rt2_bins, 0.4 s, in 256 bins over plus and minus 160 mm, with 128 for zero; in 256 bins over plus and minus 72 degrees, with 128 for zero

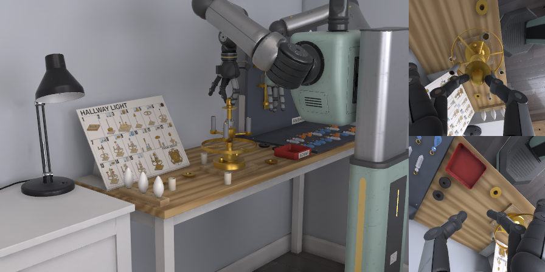R 482 -276 215, 0 -1 -100, -68 73 0, 37, tips 0 -28 145, 23 103 129, 0 27 146, -23 102 129. L 505 -24 273, 0 -2 -100, -94 33 -1, 28, tips 0 24 145, 23 -103 129, 0 -22 146, -23 -103 129. Base. Camera -858 1639 630, 65 -73 -23, -75 -67 0

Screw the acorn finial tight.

0 128 128 128 128 128 128 180 128 128 128 128 128 128 128 128 128 128 128 128 128 128 128 128 127 121 220 128 122 128 128 128 128 128 132 128 128 128 128 128 128 128
